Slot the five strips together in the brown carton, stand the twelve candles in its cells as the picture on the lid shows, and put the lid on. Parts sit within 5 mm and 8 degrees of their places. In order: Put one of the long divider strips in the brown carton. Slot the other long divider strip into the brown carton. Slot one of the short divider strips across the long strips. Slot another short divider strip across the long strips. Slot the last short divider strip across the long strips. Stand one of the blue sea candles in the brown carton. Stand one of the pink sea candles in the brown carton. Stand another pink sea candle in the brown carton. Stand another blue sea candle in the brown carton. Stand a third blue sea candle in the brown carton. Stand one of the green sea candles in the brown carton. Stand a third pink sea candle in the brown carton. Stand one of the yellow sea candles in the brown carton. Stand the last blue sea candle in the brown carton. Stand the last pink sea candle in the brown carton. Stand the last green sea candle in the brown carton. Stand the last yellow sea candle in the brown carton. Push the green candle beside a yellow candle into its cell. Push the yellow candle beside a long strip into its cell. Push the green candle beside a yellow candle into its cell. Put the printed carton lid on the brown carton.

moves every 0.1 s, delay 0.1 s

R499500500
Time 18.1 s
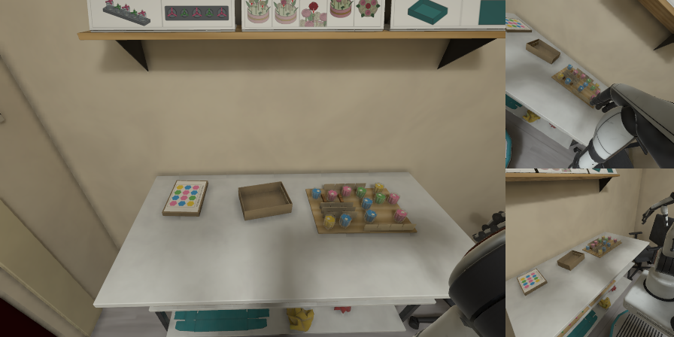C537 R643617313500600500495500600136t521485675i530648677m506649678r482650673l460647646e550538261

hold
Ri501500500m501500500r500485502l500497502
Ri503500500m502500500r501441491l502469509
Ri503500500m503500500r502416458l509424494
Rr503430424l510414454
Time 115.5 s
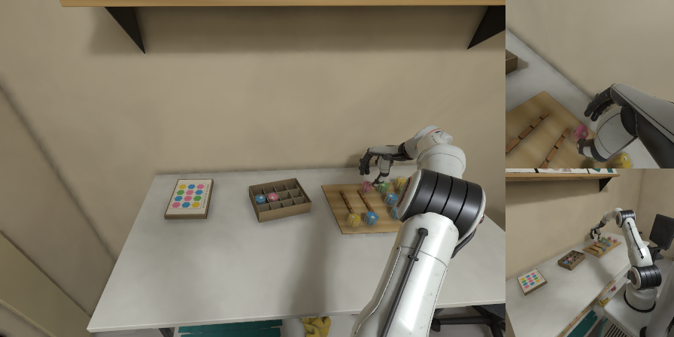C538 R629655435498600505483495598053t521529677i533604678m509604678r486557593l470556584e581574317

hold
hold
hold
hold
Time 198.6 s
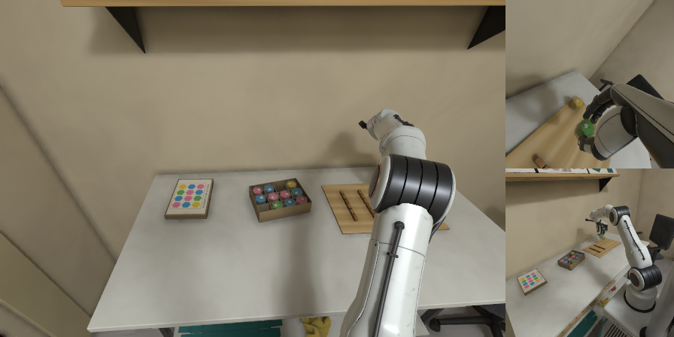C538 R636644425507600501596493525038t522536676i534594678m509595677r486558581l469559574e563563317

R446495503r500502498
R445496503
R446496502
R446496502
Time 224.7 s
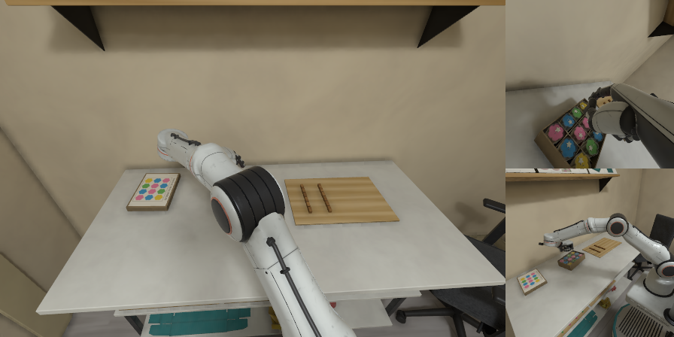C538 R478647427516598511582481553000t547611635i541655673m508557591r486553584l469553577e501569314

hold
R501499499
hold
B500504500
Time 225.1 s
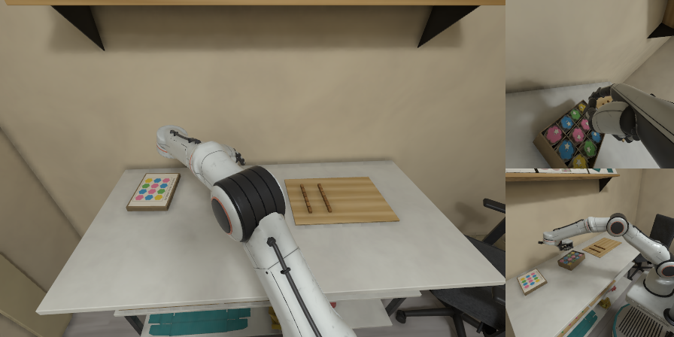C538 R478646427516598511582481553000t547611635i541656673m508557591r486553584l469553577e501569314

B501512500
B502521500
B503529500
B504537500
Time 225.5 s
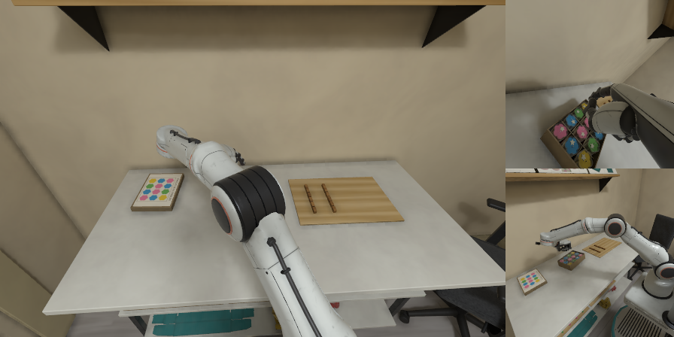C538 R478646427516598511582481554000t547611635i541656673m508557591r486553584l469553577e501569314

B505543500
B505549500
B505555500
B506560500
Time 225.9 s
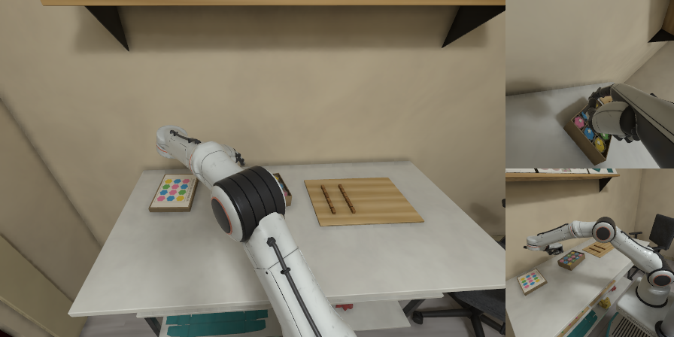C538 R478646427516598511582481554000t547611635i541656673m508557591r486553584l469553577e501569314

B506564500
B507567500
B507567500
B507568500
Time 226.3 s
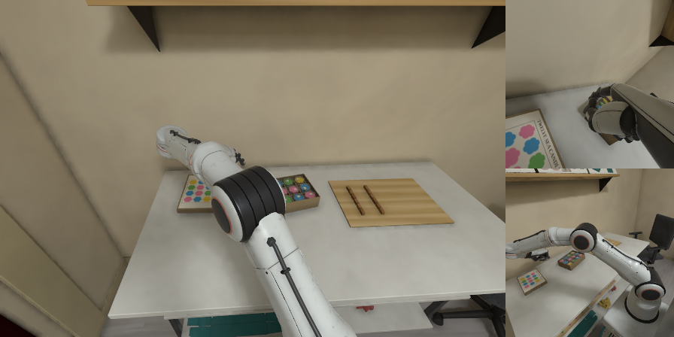C538 R478646427516598511582481553000t547611635i541656673m508557591r486553584l469553577e501569314

B506569500
B506567501
B506564501
B506561500
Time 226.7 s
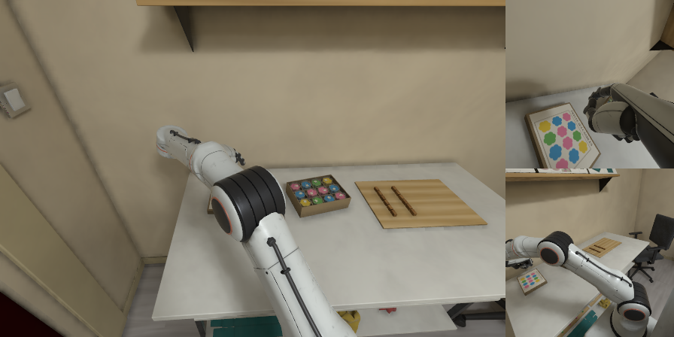C538 R478646427516598511582481553000t547611635i541656673m508557591r486553584l469553577e505569314

B506557500
B506551500
B505546500
B504538500
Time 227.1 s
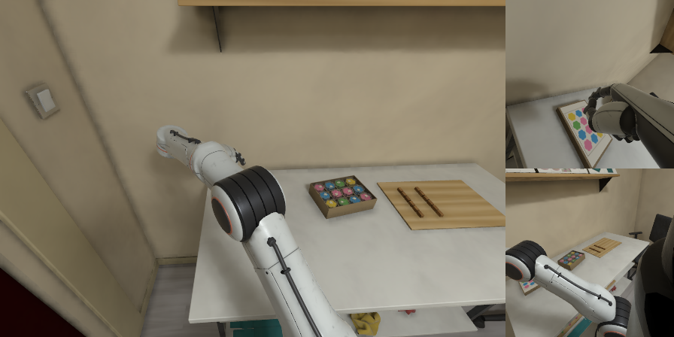C538 R478646427516598511582480553000t547611635i541656673m508557591r486553584l469553577e502569314

B503531500
B502523500
B501516500
hold
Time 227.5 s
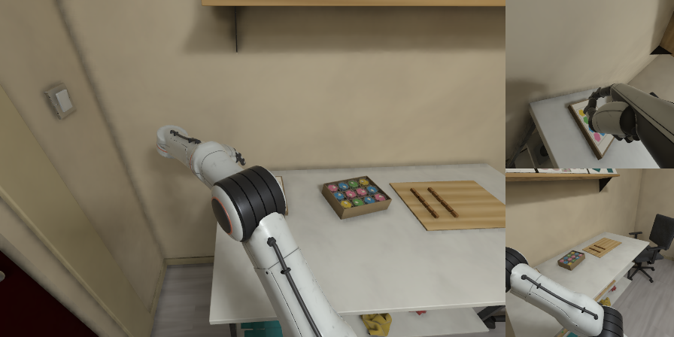C538 R478646427516598511582480553000t547611635i541656673m508557591r486553584l469553577e502569314

hold
hold
hold
hold
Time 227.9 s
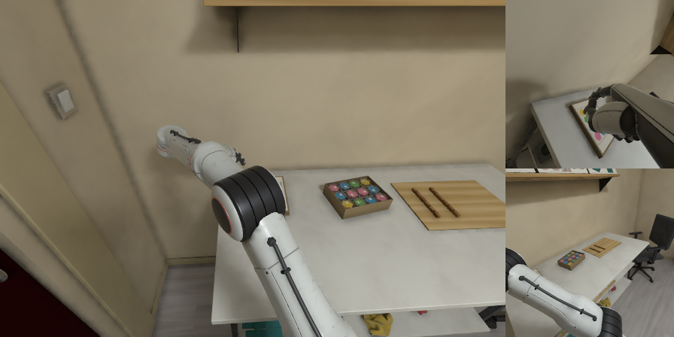C538 R478646427516598511582481553000t547611635i541656673m508557591r486553584l469553577e501569314

R511498500500503501500
R523497501499507502500
R533498503498511503500
R540500504498513504500
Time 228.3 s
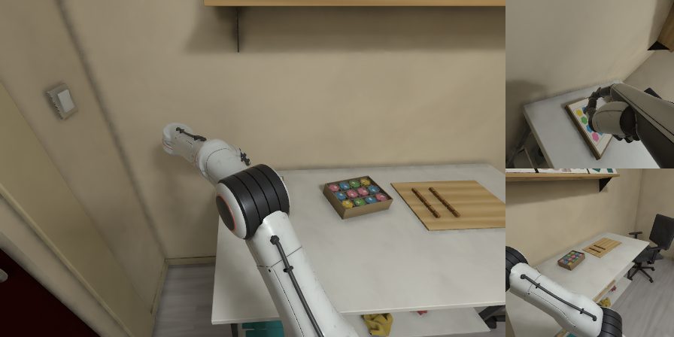C538 R486645428515599508588483545000t547611635i541656673m508557591r486553584l469553577e504569316

R541503503497514505500
R541505503498515505500
R540508503498516505500
R540510503498515505500
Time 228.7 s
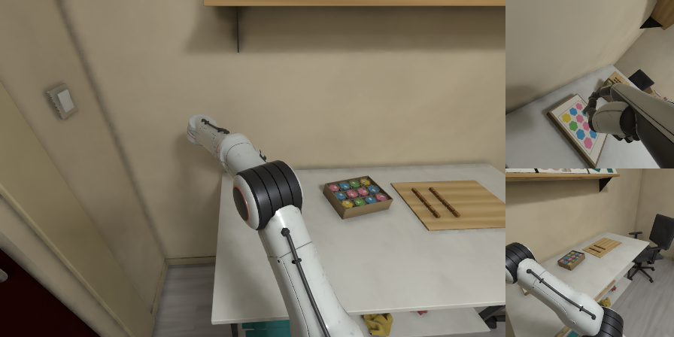C538 R503648429508600502597492525000t547611635i541656672m508557591r486553584l469553577e511571321

R538516503499515505500
R533520502499514504500
R522522501499511503500
R511517500500507502500
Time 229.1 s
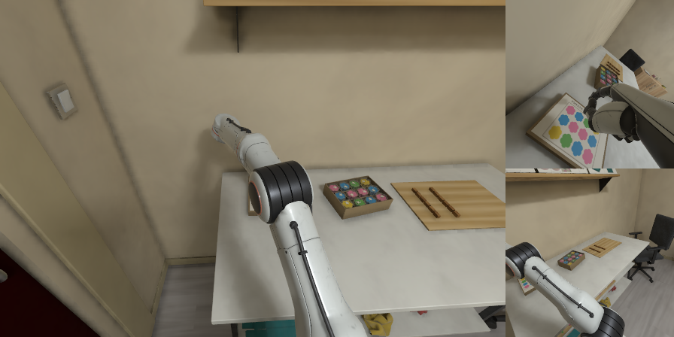C538 R516656430501600500600499506000t547611635i541656672m508557591r486553584l469553577e515574326

R504510499
R502503499500501500500
hold
hold
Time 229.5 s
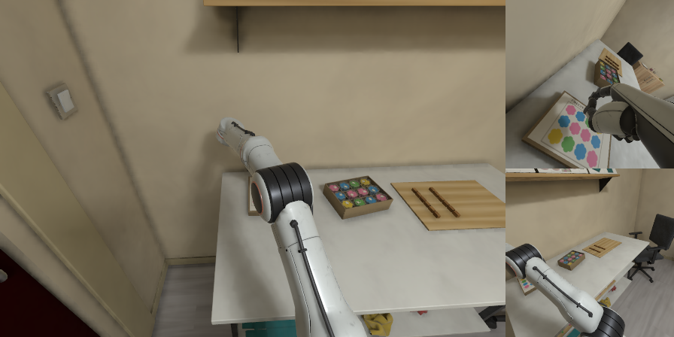C538 R517660430500600500600500501000t547611635i541656672m508557591r486553584l469553577e516576328

R503491498
R508485495500500499500
R523486488500499498500
R537492481500499497500
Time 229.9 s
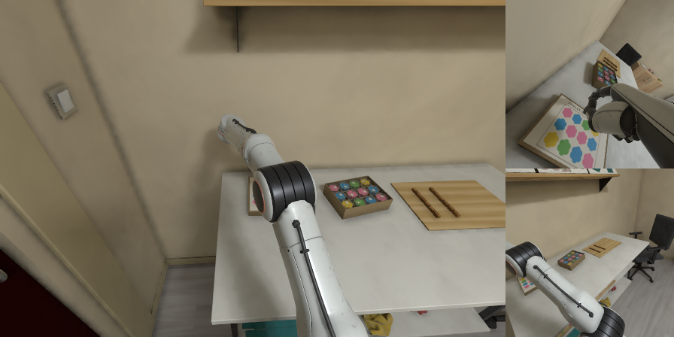C538 R522656428502600500600498502000t547611635i541656672m508557591r486553584l469553577e519572325

R546495477500499496500
R548497476500499495500
R549499475500500494500
R549500474500500494500
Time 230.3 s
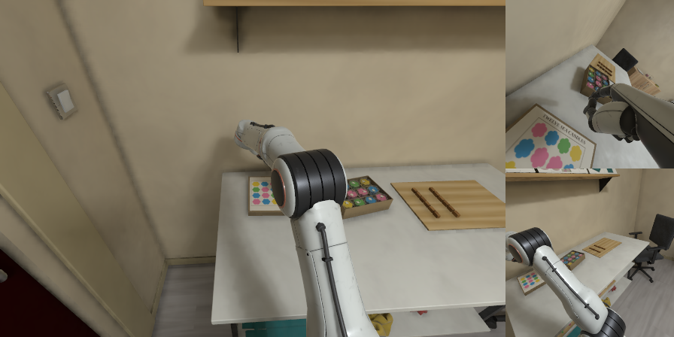C538 R542655418508600500600492503000t547611635i541656672m508557591r486553584l469553577e526560316

R549501474500499494500
R549503475500499494500
R548505476500500494500
R544507478499500495500
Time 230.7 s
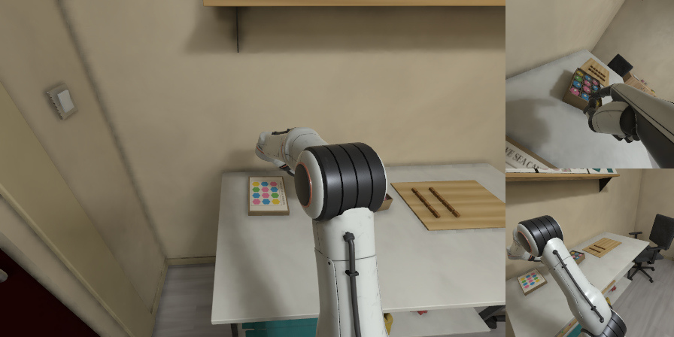C538 R564656407515599501599485504000t547611635i541656672m508557591r486553584l469553577e533552308

R533510483499500496500
R518512490500500497500
R508508495
hold
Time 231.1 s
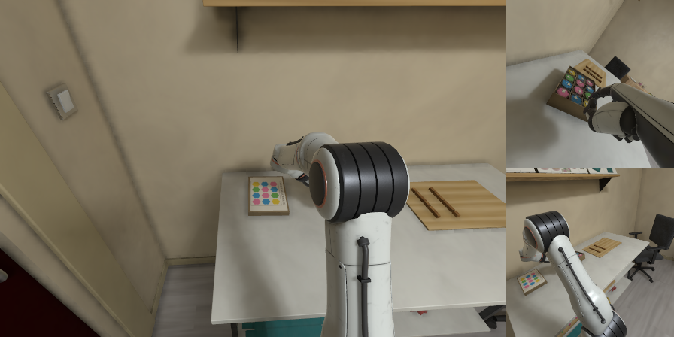C538 R574661402519598500598481505000t547611635i541656672m508557591r486553584l469553577e536551306

hold
hold
hold
hold
R501507499
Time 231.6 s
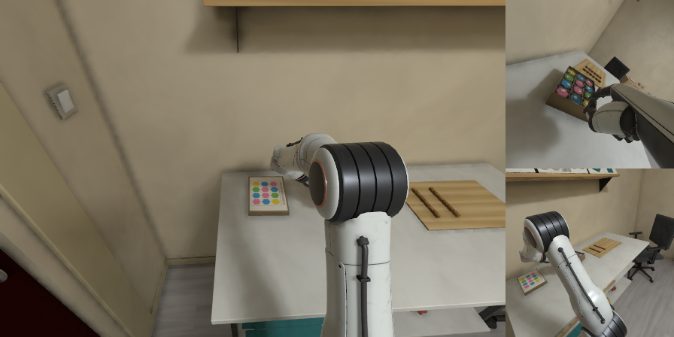C538 R574661402519598500598481505000t547611635i541656672m508557591r486553584l469553577e536551306

R501514499
R501513499
R500506500
R500502499
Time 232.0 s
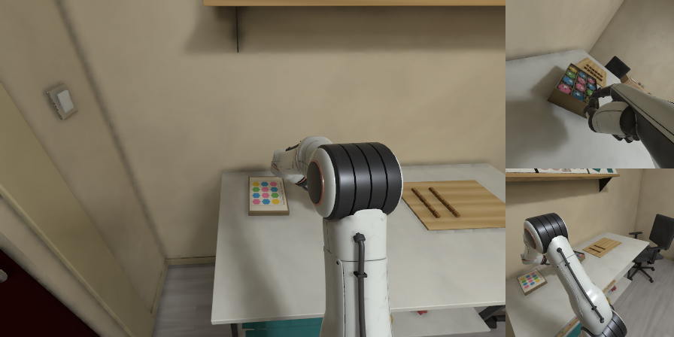C538 R574665402519598500598481505000t547611635i541656672m508557591r486553584l469553577e536553309

hold
hold
R502501497
R503500495
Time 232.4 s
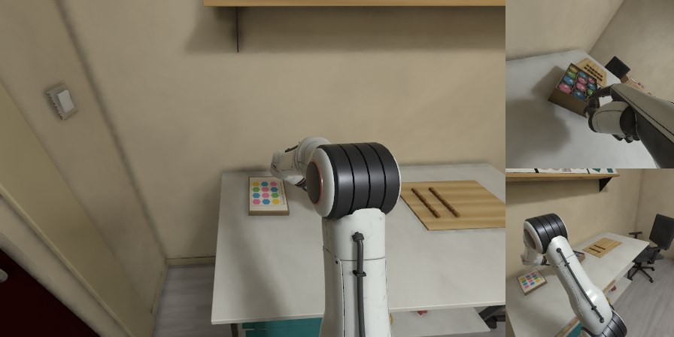C538 R574666402520598501598480505000t547611635i541657672m508557591r486553584l469553577e536553309

R503500494
R503501494
Ri499498500
Ri499498501
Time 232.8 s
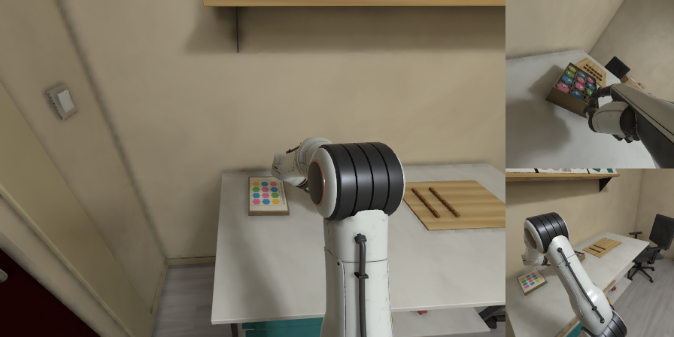C538 R575666401520598501598480505000t547611635i542657672m508557591r486553584l469553577e536552307

hold
hold
R500498498i499497501
R501495498
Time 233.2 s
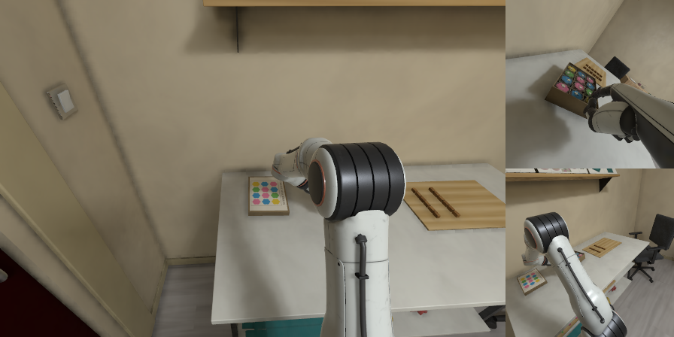C538 R575666401520598501598480505000t547611635i542657672m508557591r486553584l469553577e536552307

R501488499i498497501
R502482503i499500500
R507484514500500500500i500501500
R514490527i501502499
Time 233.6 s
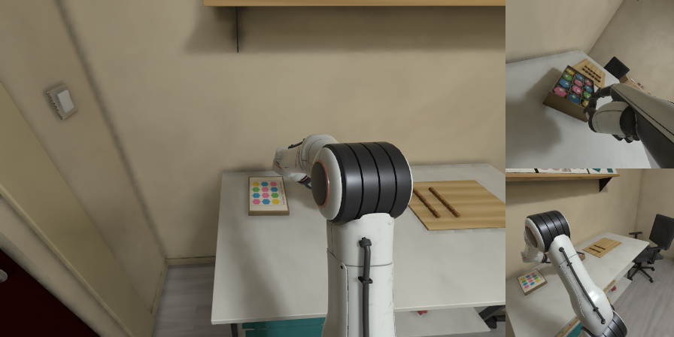C538 R576660403520598501598480505000t547611635i540655673m508557591r486553584l469553577e537551307

R520495537
R523497542
R522500543
R521503541
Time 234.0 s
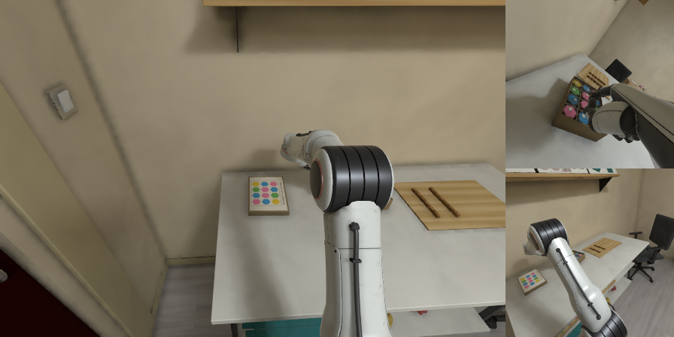C538 R586659421519598499598481505000t547611635i541656672m508557591r486553584l469553577e540561319

R516506530
R510508517
R504505507
R501501502
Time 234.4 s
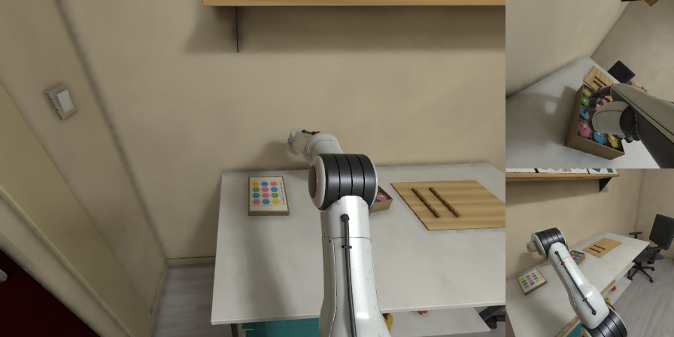C538 R590662430519598499598481505000t547611635i541656672m508557591r486553584l469553577e542569326

hold
hold
R500499499500500500500
hold
R500502499
